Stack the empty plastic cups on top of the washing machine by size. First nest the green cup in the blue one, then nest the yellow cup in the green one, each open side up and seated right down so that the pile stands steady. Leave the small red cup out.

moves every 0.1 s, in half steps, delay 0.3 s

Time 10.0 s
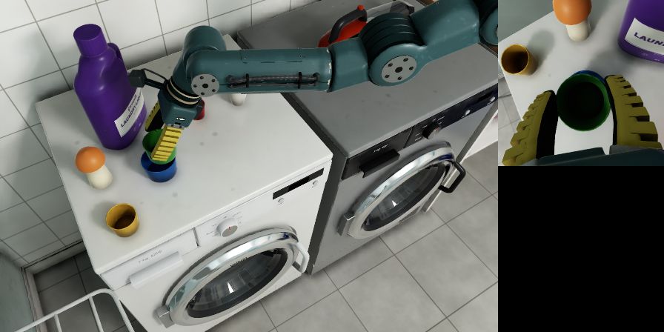C554 R451659380449585485472500596058e556601380

R502532500
R502524500
hold
hold
hold
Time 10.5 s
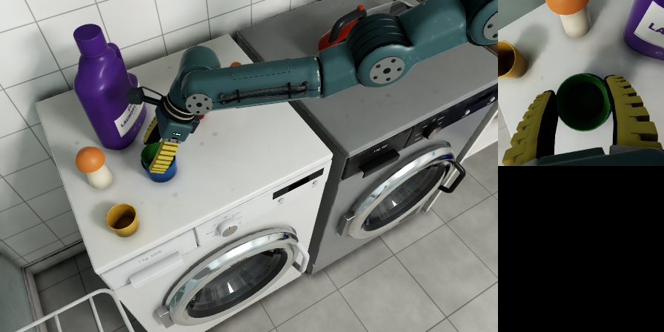C554 R449668379449585485472500596058e551601379

hold
R500502500500500500518
R500500500
hold
hold
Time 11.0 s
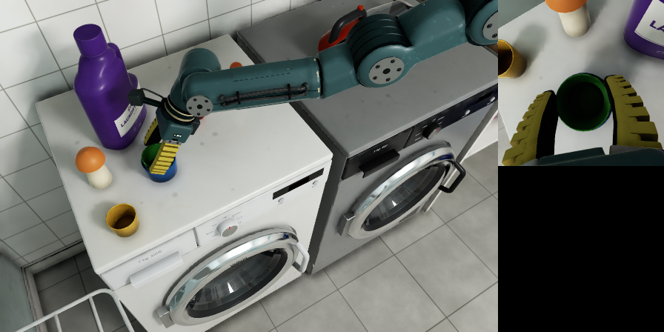C554 R449668379449585485472500596058e551601379

R500498500
R500482500
R497466495
R488458471500494502500
R478460442497488505500
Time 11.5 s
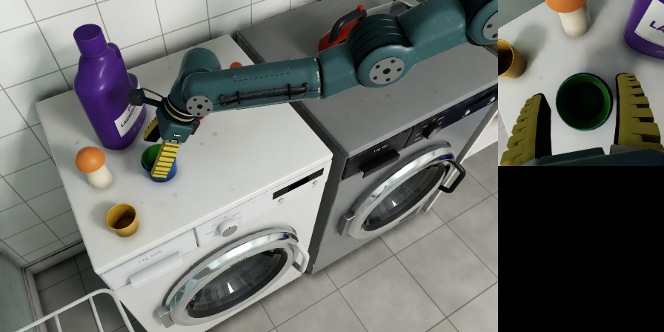C554 R449668379449585485472500596077e551601379

R468478422496484507500
R464502410496480509500
R464512409496480509500
R469512418496484507500
R476508438497490505500
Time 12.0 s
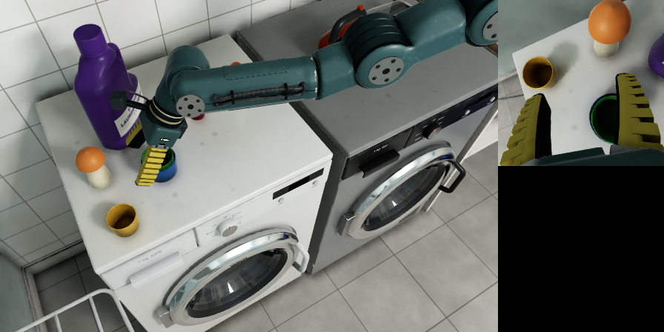C554 R442660363447581477460500592077e547598375

R486508460499494504500
R494504482
R497500495
hold
hold
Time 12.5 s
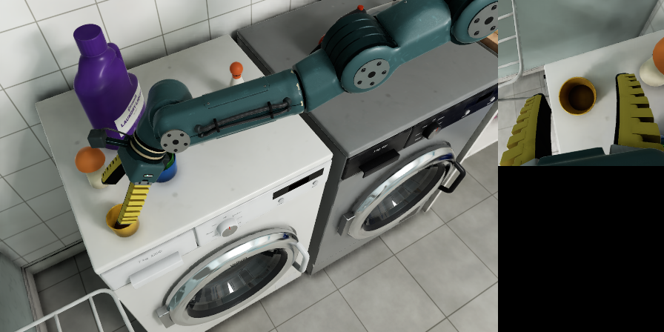C554 R437662348446579471452500588077e540594369

R497510493
R495520487
R495530485
R495538487498500500500
R498534491
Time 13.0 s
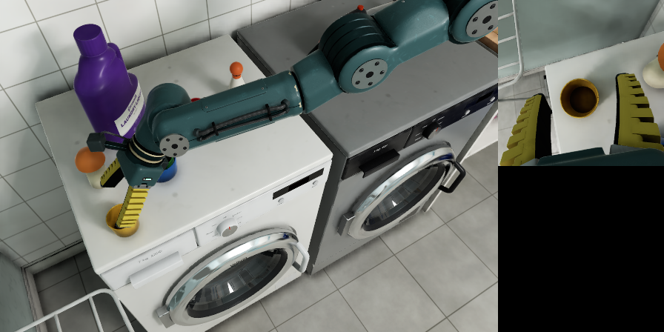C554 R436664347446579471452500588077e539594368

R498522498
R502514500
hold
hold
R500500500500500500473
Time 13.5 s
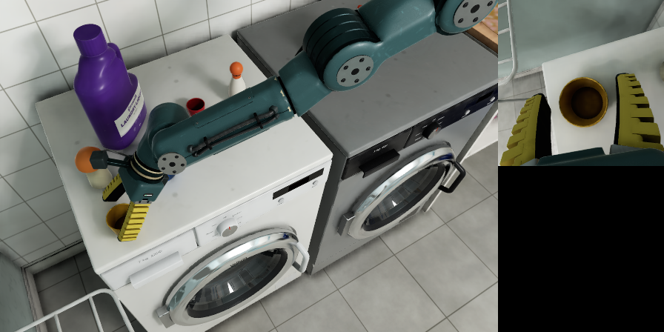C554 R436672345446579470452501588077e533590366

hold
hold
hold
hold
hold
R500496500
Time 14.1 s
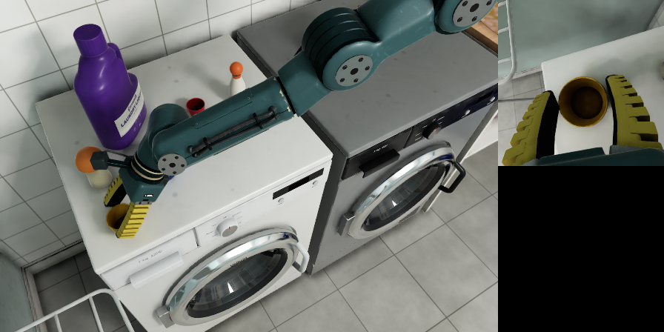C554 R435672344446579470452501588054e532589366

R500482500
R500464502
R504442517500504500500
R509426537500510500500
R517438563500514500500
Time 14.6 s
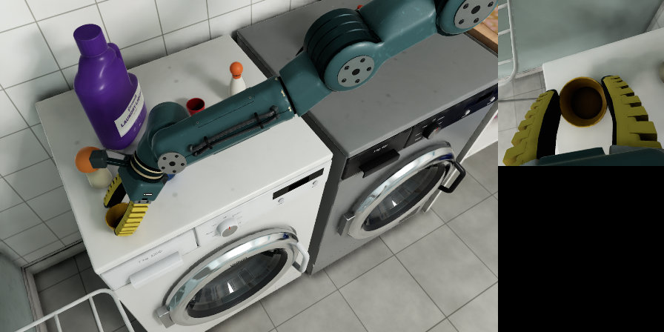C554 R435670344446579470452501588052e534590366

R521456582500514502500
R527480594500514500500
R524494589502512500500
R516500567502508500500
R511502543500506500500
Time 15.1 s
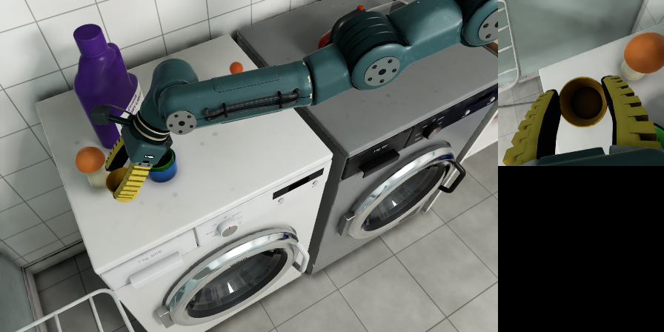C554 R439655358443578475461500592052e546596373

R504500521
hold
R500502500
hold
hold
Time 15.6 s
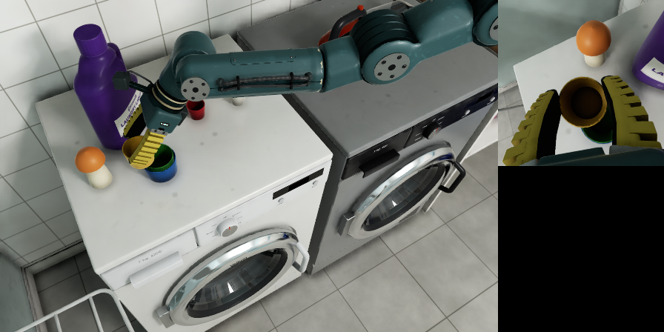C554 R443654373441578480467500595052e552599379

hold
R512502511
R524508521
R529520527
R524530523500500500500
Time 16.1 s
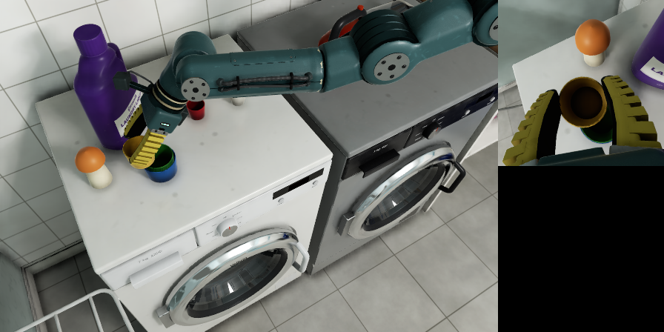C554 R443654374441578480467500595052e552599379

R514536513
R505536503
R500530500
R500528500500500498500
R498514500
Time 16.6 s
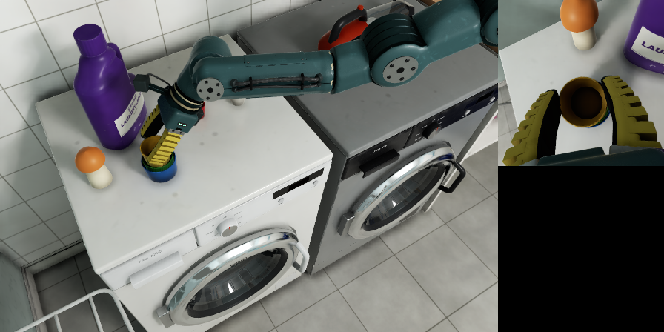C554 R449661379441578480467500594052e557602381

R500504500
hold
hold
R500500500500500500540
hold
hold
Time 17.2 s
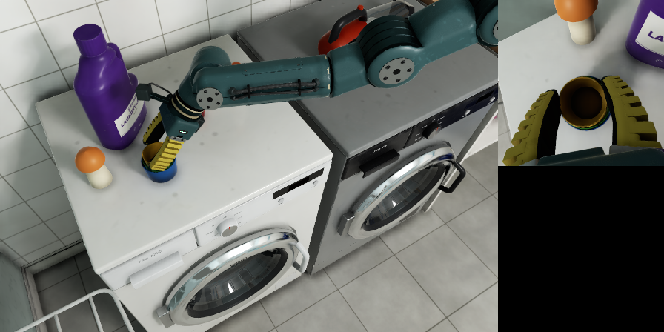C554 R449666379442579480467500594052e556603381

hold
hold
hold
R500490500
R502472500
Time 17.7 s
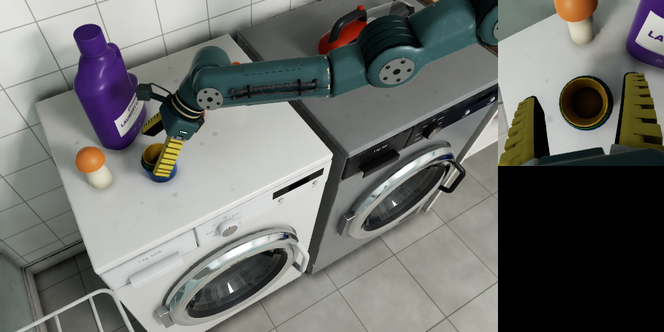C554 R449666379442579480467500594092e556603381

R511452504
R527432510
R542424515
R554426518
R552440517
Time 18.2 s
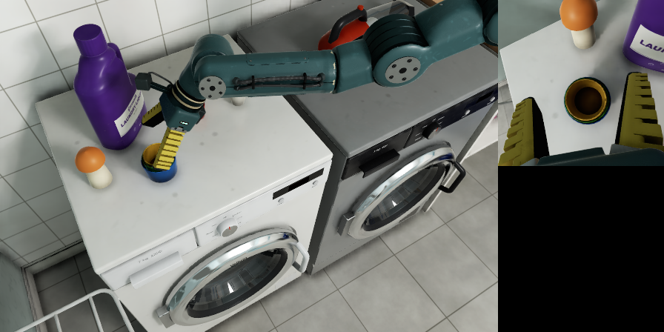C554 R451658380441579480467500594092e558602381

R536458512
R519476506
R507492504
hold
hold
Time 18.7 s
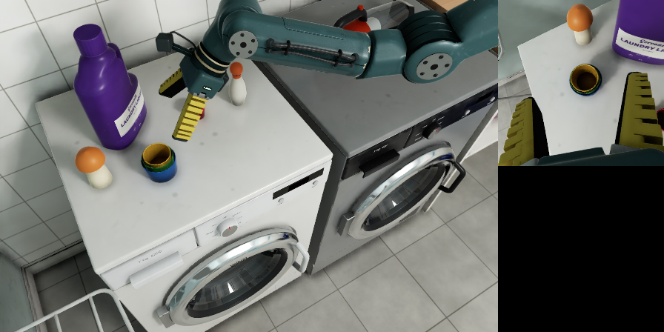C554 R463641384441578480467500595092e570602382

hold
hold
hold
hold
hold
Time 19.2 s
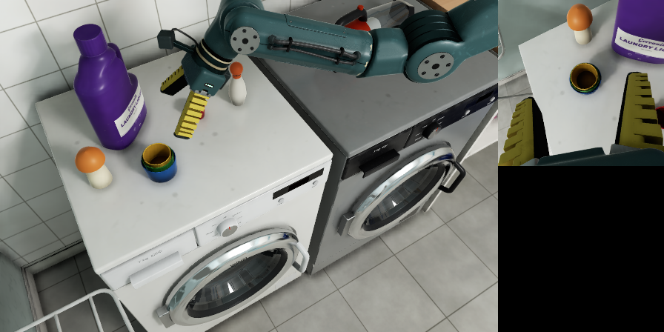C554 R463641384442579480467500594092e571602383

hold
hold
hold
hold
hold
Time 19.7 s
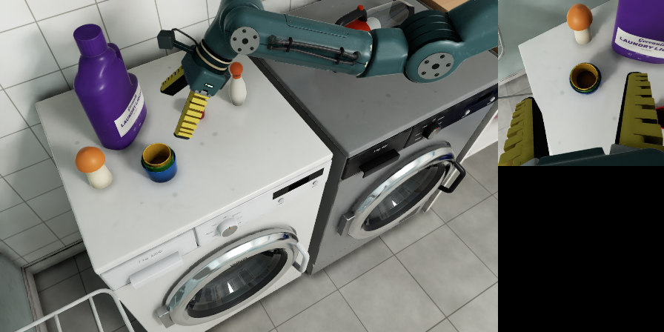C554 R463641384442579480467500594092e571602383

done
